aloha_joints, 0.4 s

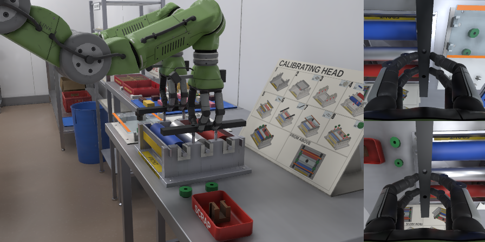R joints -10 -10 53 67 125 142 45, 485 -126 123, 0 -1 -100, 0 100 -1, 17, tips 19 -15 146, 18 18 146, -18 17 146, -18 -16 146. L joints -14 -7 49 68 124 143 47, 486 96 123, -1 0 -100, 2 100 0, 17, tips 19 16 145, 18 -18 146, -18 -17 146, -18 16 145. Torso joints 848. Base. Camera 98 -925 381, 36 89 -27, 93 -38 0
[-0.245, -0.125, 0.863, 1.183, 2.162, 2.494, 0.816, 0.14, 0.019, 0.016, 0.145, 0.018, -0.018, 0.146, -0.018, -0.017, 0.146, -0.018, 0.016, 0.145, -0.180, -0.180, 0.926, 1.169, 2.173, 2.472, 0.786, 0.14, 0.019, -0.015, 0.146, 0.018, 0.018, 0.146, -0.018, 0.017, 0.146, -0.018, -0.016, 0.146, 0.848, 0.000, 0.000, 0.000]

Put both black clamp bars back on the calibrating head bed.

[-0.245, -0.124, 0.855, 1.186, 2.168, 2.485, 0.822, 0.02, 0.019, -0.010, 0.132, 0.018, 0.020, 0.124, -0.018, 0.020, 0.124, -0.018, -0.020, 0.124, -0.180, -0.178, 0.916, 1.171, 2.180, 2.463, 0.792, 0.02, 0.019, 0.011, 0.132, 0.018, -0.020, 0.124, -0.018, -0.021, 0.124, -0.018, 0.020, 0.124, 0.848, 0.000, 0.000, 0.000]
